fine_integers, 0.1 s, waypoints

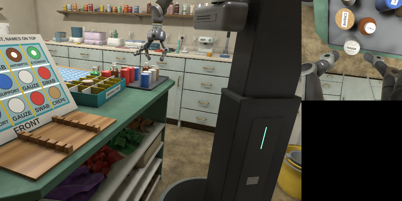R 628 214 933, 0 0 -100, 42 91 0, 57, tips 0 -41 176, 30 125 157, 0 39 178, -30 125 157. Base. Camera -705 506 1109, 93 -19 -33, -19 -98 5
62751,21360,93283,6810,30659,-10,5679,0,-4125,17567,3034,12501,15664,0,3885,17808,-3034,12460,15688,0,0,0

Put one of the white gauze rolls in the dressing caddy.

62728,21434,89278,6664,30701,61,5692,0,-4147,17575,3034,12436,15636,0,4011,17816,-3034,12423,15730,-1,0,2
